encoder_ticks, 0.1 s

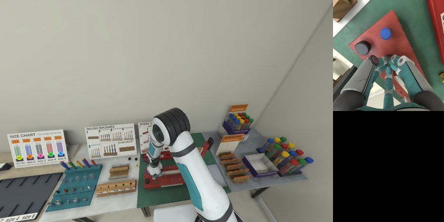R joints -30 41 122 -1 18 118, 423 213 81, 0 0 -100, 6 -100 0, 8, tips 0 -12 147, 10 -3 147, 7 10 147, -6 10 147, -10 -3 147. Torso joints 756. Base. Camera 26 177 958, 80 -9 -59, -11 -99 0
1702,2512,3431,2041,2248,3388,8,0,-12,147,10,-3,147,7,10,147,-6,10,147,-10,-3,147,756,0,0,2048

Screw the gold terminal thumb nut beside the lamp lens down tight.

1701,2524,3426,2037,2242,3700,4,0,-11,147,9,-3,147,6,7,146,-6,8,147,-5,-2,145,756,0,0,2048
